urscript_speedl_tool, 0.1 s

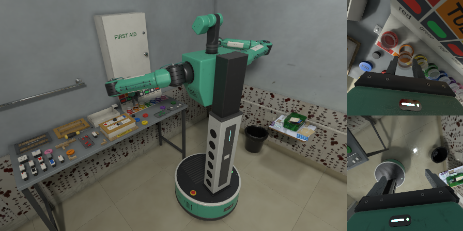R 366 530 1669, 0 100 0, 87 0 49, 110. L -362 773 1472, 2 100 0, 36 -1 93, 40. Base. Camera 1605, -2 53 85, 100 3 0

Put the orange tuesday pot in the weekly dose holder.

speedl(in_tool([0.000, 0.000, 0.000, 0.00, 0.00, 0.00]), a=5) # right
rq_move(0) # right
speedl(in_tool([0.006, 0.004, 0.015, 0.00, 0.00, 0.00]), a=5) # left
rq_move(170) # left
set_base([0.000, 0.000, 0.00])
